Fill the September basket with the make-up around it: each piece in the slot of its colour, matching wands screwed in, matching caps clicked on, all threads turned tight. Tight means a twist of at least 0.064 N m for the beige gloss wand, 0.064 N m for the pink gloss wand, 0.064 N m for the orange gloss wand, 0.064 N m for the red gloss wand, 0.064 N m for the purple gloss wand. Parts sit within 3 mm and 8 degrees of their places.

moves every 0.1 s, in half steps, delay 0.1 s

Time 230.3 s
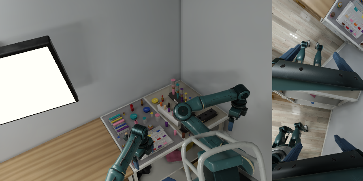C538 R602737449500600499563501577110e529692435 L478745410500600501563499578110e446704342

hold
R500496500 L500496500
R500484500e500484500 L500484500e500484500
R500466500e500466500 L500466500e500466500
R500452500e500454500 L500452500e500454500
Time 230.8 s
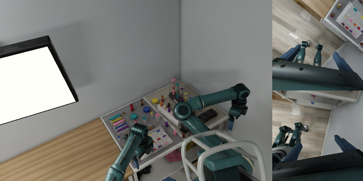C538 R602733449500600499563501577110e529688435 L478741410500600501563499578110e446700342

R500446500e502452499 L500446500e502452501
R500450500e502454499 L500448500e502452501
R500456500e500456500 L500456500e500456500
R500456500e500456500 L500458500e500456500
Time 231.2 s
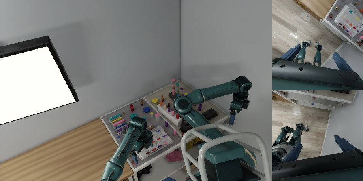C538 R602722449500600499563501577110e529678435 L478730410500600501563499578110e446690342

R500458500e500456500 L500458500e500458500
R500462500e500458500 L500460500e500458500
R500470500e499462502 L500470500e498462499
R500484500e499478502 L500486500e498478499
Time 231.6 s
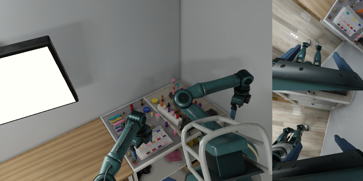C538 R602714449500600499563501577110e529669435 L478722410500600501563499578110e446681342

hold
L500500500
hold
hold
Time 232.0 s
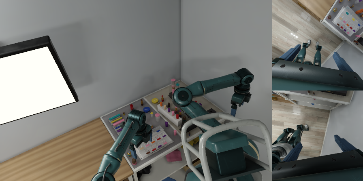C538 R602713449500600499563501577110e529669435 L478722410500600501563499578110e446680342

hold
B501498502
B503494506
B506490511
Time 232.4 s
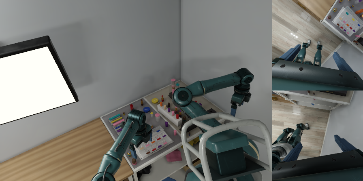C538 R602713450500600499563500578110e528668436 L478722410500600501562499578110e446680342

B509485517
B512481522
B514476526
B516473530
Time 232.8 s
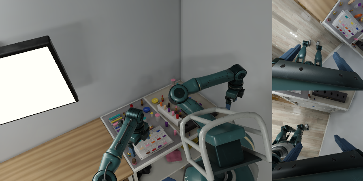C538 R596713462500600499558500581110e523668443 L475722414500600501557499582110e447680345

B519470534
B521468537
B522465539
B522463541
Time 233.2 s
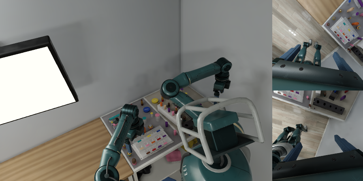C538 R583713482500600499549500587110e514668455 L468722422500600501548499588110e449680349

B523463542
B524463542
B523463541
B522464541
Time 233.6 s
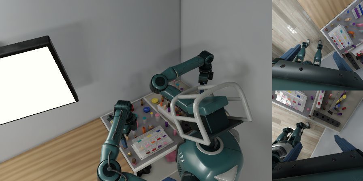C538 R567713504500600499538501593110e501669469 L460722430500600501537499593110e450680355

B521465540
B521467537
B519469534
B517473531
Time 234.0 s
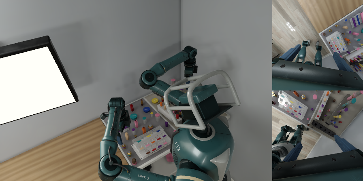C538 R550713521500600499527501596110e488669479 L452722436500600501526499596110e450680360

B514476527
B512480522
B510484518
B507489513
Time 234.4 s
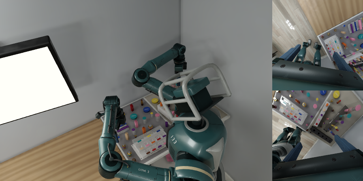C538 R538713531500600499520501598110e480669484 L447722439500600501519499598110e450680363

B504493508
hold
hold
hold
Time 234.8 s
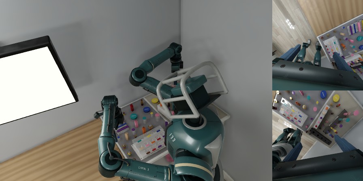C538 R536713533500600499519501598110e478668485 L446722439500600501518499598110e450680364

hold
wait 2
R502500501
R505502503501504498500
R509504503503508495500
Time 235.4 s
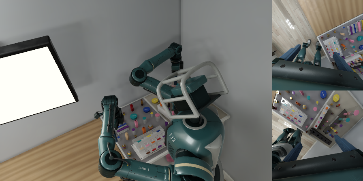C538 R536713533500600499519500598110e478669486 L446722439500600501518499598110e450680364

R512508507506510492500
R519508509508512491500
R524510511509516489500
R529510512510520486500e492520509
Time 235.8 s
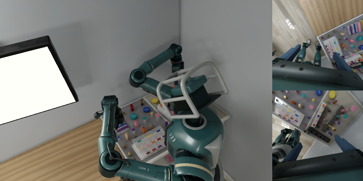C538 R540715534506600504527495596110e477673487 L446722439500600501518499598110e450680364

R536510514514522483500e492522507
R542508514515526481500e491530511
R546506515519530480500e490536514
R552504513522532477500e490542516
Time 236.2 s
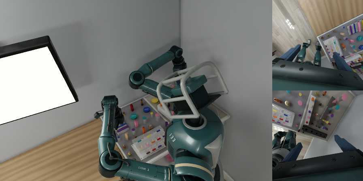C538 R548717537520597511542481589110e475678490 L446722439500600501518499598110e450680364

R558500514523532474500e488546516
R564494512527534473500e489550518
R568486511532534469500e491556517
R573478507534534467500e491558517
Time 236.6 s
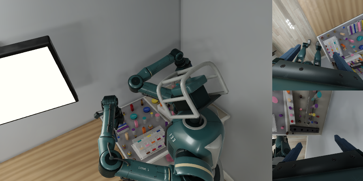C538 R560716540543588521556456571110e473689494 L446722439500600501518499598110e450680364

R574470503535530464500e495558516
R571462501534524460500e498558515
R565458499526516456500e497558509
R558458499517508453500e498554507
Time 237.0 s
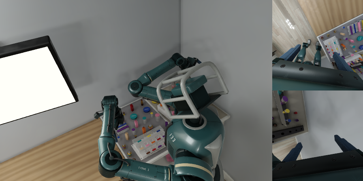C538 R576709540569566529551427545110e472701497 L446722439500600501518499598110e450680364

R550460499504498451500e499546504
R539466505486488448500e499540498
R526476509469482447500e496528489
R515486514457480448500e495522485
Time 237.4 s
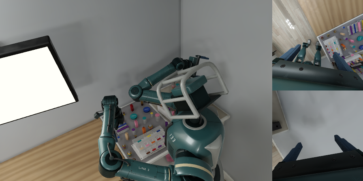C538 R585701540587538531519415549110e472709497 L446722439500600501518499598110e450680364

R508494519450478453500e493518485
R500502521444478454500e495510483
R494506523441480457500e492502480
R491508524441480457500e494500481
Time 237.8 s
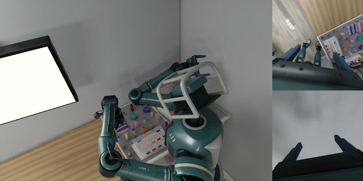C538 R587701544592519535483440578110e471711493 L446722439500600501518499598110e450680364

R489510524438480456500e495502483
R486514523438482454500e494502481
R480514525437484452500e491496476
R476512524437484450500e492496475
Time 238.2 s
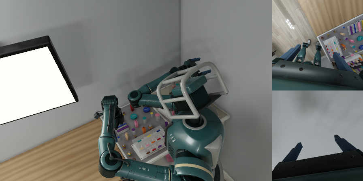C538 R584703549591507541460489591110e470711489 L446722439500600501518499598110e450680364

R474510525437484446500e496498480
R474506525440486441500e495502483
R468500524442490434500e499508484
R464484526451492427500e498518486
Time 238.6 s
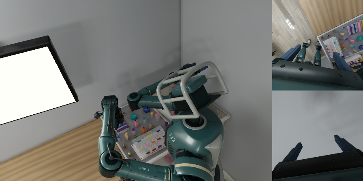C538 R579704555586492551458547578110e469712485 L446722439500600501518499598110e450680364

R464458519464500417500e503534497
R462426512488504412500e510546514
R460396498518504415500e517562528
R451374477542500418500e529580541
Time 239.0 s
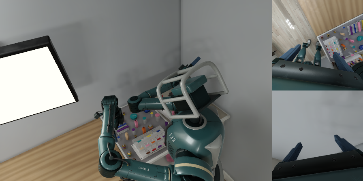C538 R571693558571454554498575566110e470721487 L446722439500600501518499598110e450680364

R434362455562492421500e543590552
R411364435574484419500e556592560
R386384415576476414500e569592563
R365416401576468408500e580588563
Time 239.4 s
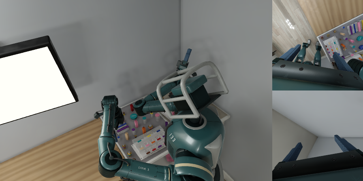C538 R555665548525406524526531592110e481740498 L446722439500600501518499598110e450680364

R350458393572466401500e590580562
R347502390568466395500e599570564
R350544391567470390500e610558567
R361576402570480387500e620540572
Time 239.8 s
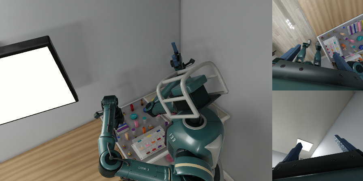C538 R523660527455415474502470595110e501755511 L446722439500600501518499598110e450680364

R377592420574492392500e626514579
R396586448578506412500e618488579
R408570472580514434500e605466577
R412552487584516453500e591448571
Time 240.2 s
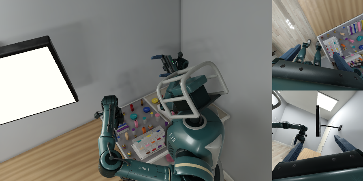C538 R499677513417486446466436569110e525754526 L446722439500600501518499598110e450680364

R413544495586514466500e578434564
R413546502581510469500e568426557
R418554504567508467500
R426560504547510463500
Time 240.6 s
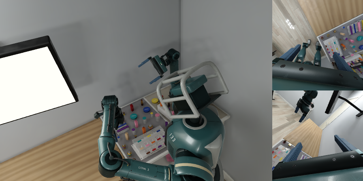C538 R481688512417539461449419528110e540739538 L446722439500600501518499598110e450680364

R440562502523514459500e525440526
R449564499502520458500e514452519
R458562498485528458500e506464513
R465560496477536459500e501470510
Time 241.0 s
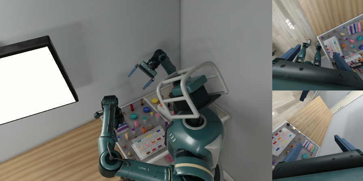C538 R469701512430567475429434525110e543728542 L446722439500600501518499598110e450680364

R472560496473542460500e494476506
R476560497472546463500e493480504
R482560497474546464500e497482505
R487560500477548465500
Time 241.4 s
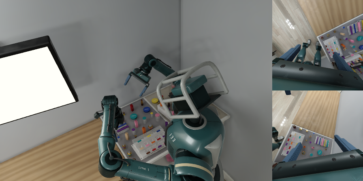C538 R464714512444580480427464558110e543724543 L446722439500600501518499598110e450680364

R491558505479548467500
R496558507482548468500e499482502
R500558508484548469500e503482503
R503556510487548471500e503484503
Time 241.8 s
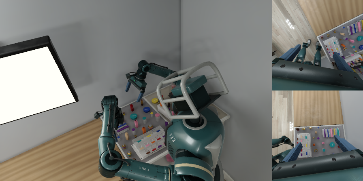C538 R462727513458590485447490584110e543720544 L446722439500600501518499598110e450680364

R506554513490546474500e505486503
R508552514492546475500e505486503
R511550515493544477500e507490502
R513546515495542478500e502488501
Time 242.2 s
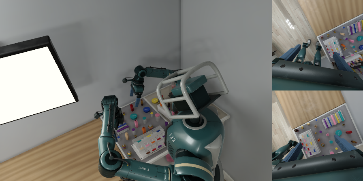C538 R463737515470595489475503597110e543718544 L446722439500600501518499598110e450680364

R515546514498540480500e502488501
R515542516499540482500e507490502
R515538516499538484500e504494501
R517534514499534484500e502490501
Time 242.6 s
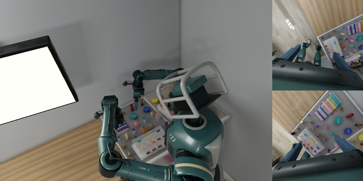C538 R467748519483598494510507599110e544715545 L446722439500600501518499598110e450680364

R517532514500532485500
R517530514500528487500
R516528512501526489500
R514524512501524491500e504492501
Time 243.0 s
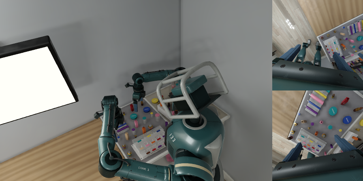C538 R470755522492600497532505594110e545714545 L446722439500600501518499598110e450680364

R514520510501522491500e504490501
R511516509502518493500
R511516507502514493500
R508512506503512495500
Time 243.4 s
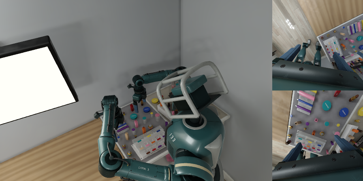C538 R473759524497600499547502588110e546713545 L446722439500600501518499598110e450680364

R507508504501508496500
R505506503499506498500
hold
hold
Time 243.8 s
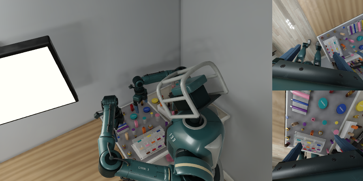C538 R475761525500600500552500585110e547713545 L446722439500600501518499598110e450680364

R507514523502500501500
R515530550504500505463
R526546578505500509500
R531554595505500511500
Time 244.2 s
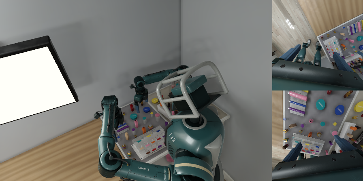C538 R477765532498600501552500585105e553706545 L446722439500600501518499598110e450680364

R532558603507500510500e544452493
R532560605508500512500e533466492
R532560603508500512500
R532560603508500512500
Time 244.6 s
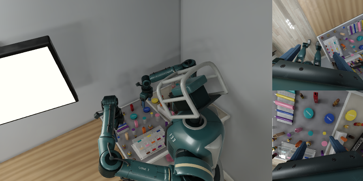C538 R484778553490599506552500586073e561698543 L446722439500600501518499598110e450680364

R532560603507498510500
R533560603507498510500
R533560601508500512500
R532560603508500512500
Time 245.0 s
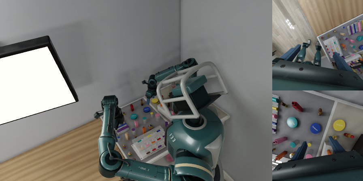C538 R491790575482598511551500586073e560699543 L446722439500600501518499598110e450680364

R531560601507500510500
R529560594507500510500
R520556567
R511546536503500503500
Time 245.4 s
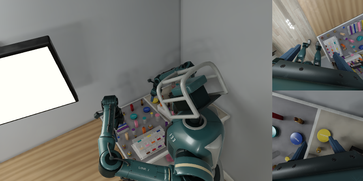C538 R498803596475596515551500586073e555708545 L446722439500600501518499598110e450680364

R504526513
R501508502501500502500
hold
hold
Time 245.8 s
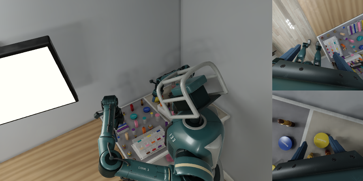C538 R499808599473595516550500586073e554711545 L446722439500600501518499598110e450680364

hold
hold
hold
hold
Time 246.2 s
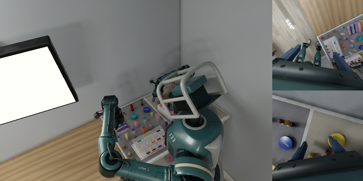C538 R499808598473595516551500586073e554711545 L446722439500600501518499598110e450680364

R506484506500518500500
R513466515500538500500
R521464527500562500500
R526476532498580499500
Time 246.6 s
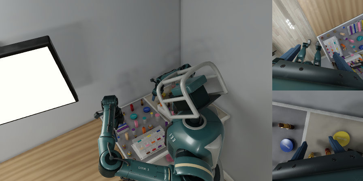C538 R501803600477595521566500575073e556707544 L446722439500600501518499598110e450680364

R529492535498590499500
R529504535500592500500
R531520532500592500500
R530528529500588500500
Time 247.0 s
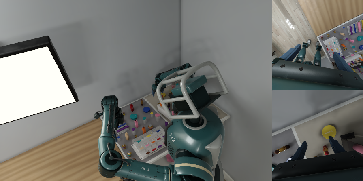C538 R507802608494595530598500521073e553711545 L446722439500600501518499598110e450680364

R523532522500572500500
R517526516500548500500
R509514508500524500500
hold
